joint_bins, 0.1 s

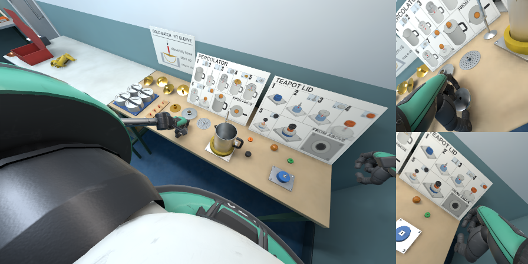R joints 0 56 -4 118 42 -67 27, 452 -332 998, 1 1 -100, 100 0 1, 6, tips 17 31 106, 18 63 108, 7 43 74, -10 40 66, -21 39 59. L joints 5 65 -43 100 19 -32 56, 404 344 800, 1 0 -100, -100 0 -1, 33, tips 16 -14 108, 16 -81 109, 7 -44 74, -10 -40 66, -21 -39 59. Torso joints 385. Base. Head 31 54. Camera 70 38 1432, 49 30 -82, 51 -86 -1

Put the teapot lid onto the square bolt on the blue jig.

128 128 128 128 128 128 128 17 128 128 128 128 128 128 128 128 128 128 128 128 128 128 128 128 128 128 127 128 128 127 49 128 126 128 128 130 127 129 128 126 128 128 126 128 128 126 128 128 128 128 128 128
